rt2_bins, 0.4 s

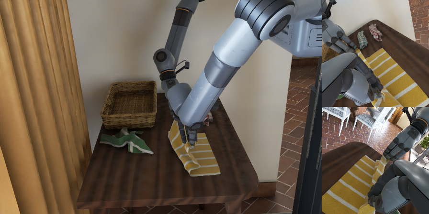R 450 -77 123, -13 0 -99, -11 99 2, 0, tips 16 35 122, 23 44 122, 6 48 125, -13 47 121. L 424 116 113, -12 1 -99, 3 100 1, 0, tips 13 -37 124, 23 -45 123, 6 -50 125, -13 -48 121. Base. Camera 538 1063 648, -1 -92 -40, -100 3 -4

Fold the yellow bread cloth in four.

0 147 130 132 128 133 128 255 128 128 128 128 128 128 128 128 128 128 128 128 156 127 137 128 136 128 255 128 128 128 128 128 128 128 128 128 128 128 128 128 128 128
